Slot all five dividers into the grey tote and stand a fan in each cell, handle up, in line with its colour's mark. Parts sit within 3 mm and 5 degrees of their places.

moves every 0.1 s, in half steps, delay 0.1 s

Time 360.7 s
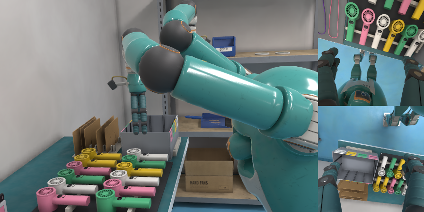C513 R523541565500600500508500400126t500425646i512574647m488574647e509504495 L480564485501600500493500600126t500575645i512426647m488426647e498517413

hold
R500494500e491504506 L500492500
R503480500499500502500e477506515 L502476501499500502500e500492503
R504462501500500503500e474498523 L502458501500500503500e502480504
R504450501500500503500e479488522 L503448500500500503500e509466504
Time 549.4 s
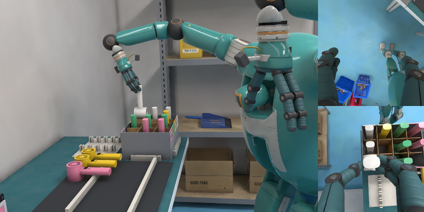C513 R469561616545588489484496401021t500480645i512521647m488517646e517500628 L552543414501600500466500594126t500575645i512426647m488426647e621505392

hold
R500502500t500513496m500493498
R500510500498502499500
R500518503497504498500
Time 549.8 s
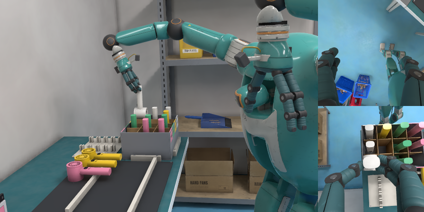C513 R469561616545588489483496401022t500480645i512521647m488517646e517500628 L552543414501600500466500594126t500575645i512426647m488426647e621505392

R500522503497502498500
R500526500
R498538499
R497550500e490528503
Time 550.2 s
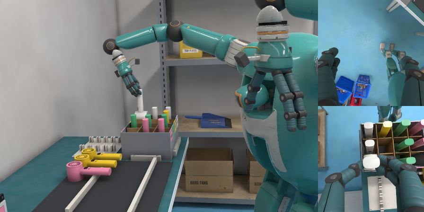C513 R469567616546588487482495402022t500479646i512521647m488516646e515503628 L552543414501600500466500594126t500575645i512426647m488426647e621505392

R499558502
R499558502
R499550502500500497500
R497540500
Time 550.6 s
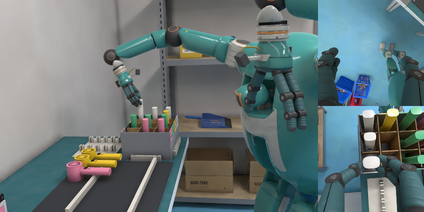C513 R468580616547587487482495402022t500479646i512521647m488516646e513509628 L552544414501600500466500594126t500575645i512426647m488426647e621505392

R498528499
R500516500
R500506500
hold
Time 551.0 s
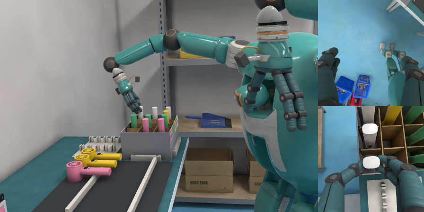C513 R468585616548587486482495402022t500479646i512521647m488516646e512511627 L552543414501600500466500594126t500575645i512426647m488426647e621505392

R500500500
hold
Rt500510497i500489497m500495499
R500502500t500503499i500496499m500498499
Rt500499500i500501500m500501500
